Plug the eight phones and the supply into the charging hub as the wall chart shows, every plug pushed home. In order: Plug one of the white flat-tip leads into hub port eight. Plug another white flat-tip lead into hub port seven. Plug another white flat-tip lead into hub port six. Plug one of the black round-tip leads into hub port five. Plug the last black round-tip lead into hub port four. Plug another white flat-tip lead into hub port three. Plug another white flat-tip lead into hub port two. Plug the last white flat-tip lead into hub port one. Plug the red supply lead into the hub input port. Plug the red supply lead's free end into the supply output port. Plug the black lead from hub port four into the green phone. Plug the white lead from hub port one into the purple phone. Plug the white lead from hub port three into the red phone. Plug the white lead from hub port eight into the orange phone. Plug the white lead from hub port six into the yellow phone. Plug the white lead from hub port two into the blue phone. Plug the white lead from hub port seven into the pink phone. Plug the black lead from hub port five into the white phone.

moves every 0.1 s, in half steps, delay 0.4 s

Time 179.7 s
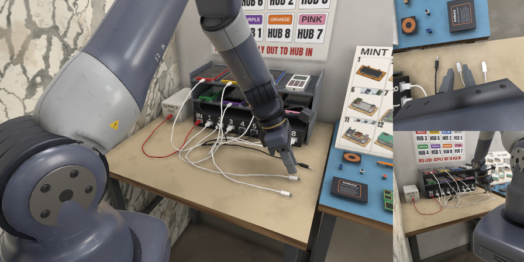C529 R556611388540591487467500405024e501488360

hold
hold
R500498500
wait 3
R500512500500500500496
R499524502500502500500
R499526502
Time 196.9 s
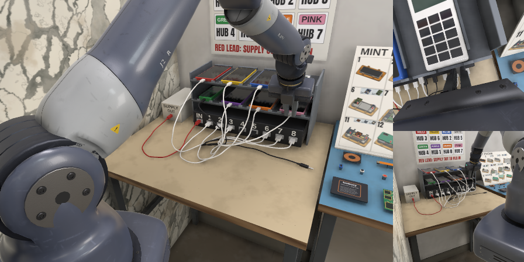C529 R565592431520591536587500451011e505490360

R499498497500500500514
R499498497500500500509
hold
hold
R494494490500502500500
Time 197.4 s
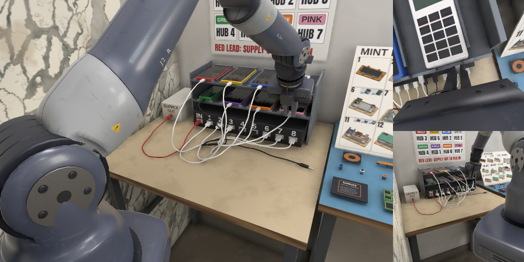C529 R565592430520591537587500452011e505490360

R486488475500506500500
R482484466500514500500
R482486466501524503500
R483490468501532503500
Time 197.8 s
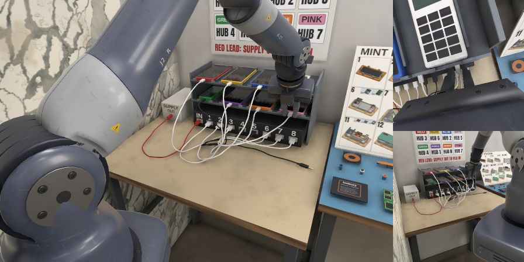C529 R565592430520591537587500451020e505490359

R487494468499536502500
R487494468498536504500
R489494469498536504500
R492496469499536502500
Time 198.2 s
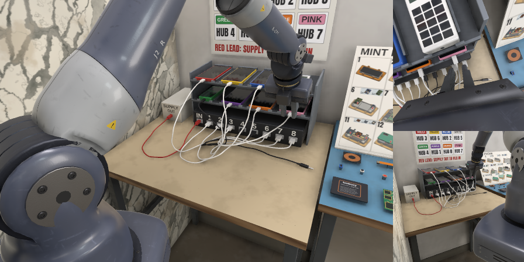C529 R562589424523591535582501443020e501484356

R493498469499536502500
R498500470499536502500
R502504470499536502500
R505506469499534502500
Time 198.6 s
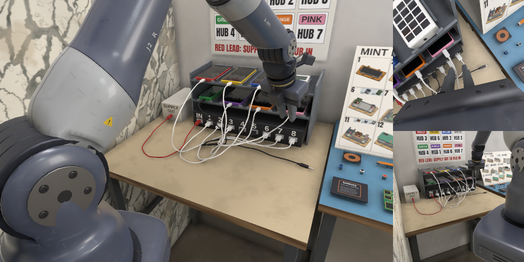C529 R559588417530592526561502421020e497480354

R507506470500534504500
R510508472500536504500
R513510471499536502500
R514512473499536502500
